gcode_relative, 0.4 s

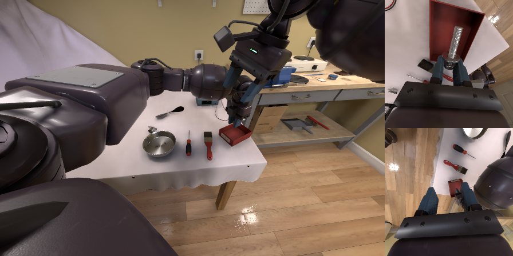R 582 152 339, -6 27 -96, 29 93 24, 52. L 767 194 100, 0 -1 -100, -34 -94 1, 22. Camera 273 52 472, 59 47 -65, 63 -78 0

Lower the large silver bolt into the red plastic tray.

T1 G91 G1 X0.1 Y0.0 Z0.0
T2 G91 G1 X0.3 Y0.0 Z-5.8 A0.0 B0.0 C0.0 S0.0
